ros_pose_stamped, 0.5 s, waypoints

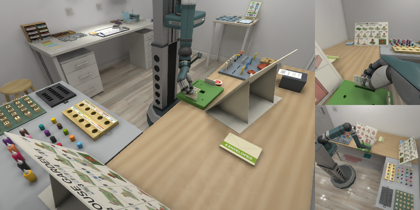R 429 -490 870, 66 -10 -74, -13 -99 2, 0, tips 14 39 125, 24 54 125, 6 55 126. Base. Camera 765 -1155 1357, -51 60 -62, 77 64 -2
pose: {position: {x: 0.4294, y: -0.4895, z: 0.8698}, orientation: {x: 0.931, y: -0.056, z: 0.358, w: 0.035}}
gripper: {position: 0.0002}
thumb: {thumb_x: 0.0141, thumb_y: 0.0391, thumb_z: 0.1248}
index: {index_x: 0.0236, index_y: 0.0538, index_z: 0.1251}
middle: {middle_x: 0.0062, middle_y: 0.0548, middle_z: 0.1259}
base: {forward: 0.0000, left: 0.0000, turn_left: 0.000}

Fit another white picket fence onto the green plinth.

pose: {position: {x: 0.4318, y: -0.4881, z: 0.8616}, orientation: {x: 0.927, y: -0.061, z: 0.369, w: 0.036}}
gripper: {position: 0.0008}
thumb: {thumb_x: 0.0137, thumb_y: 0.0459, thumb_z: 0.1227}
index: {index_x: 0.0230, index_y: 0.0510, index_z: 0.1241}
middle: {middle_x: 0.0057, middle_y: 0.0508, middle_z: 0.1238}
base: {forward: 0.0000, left: 0.0000, turn_left: 0.001}
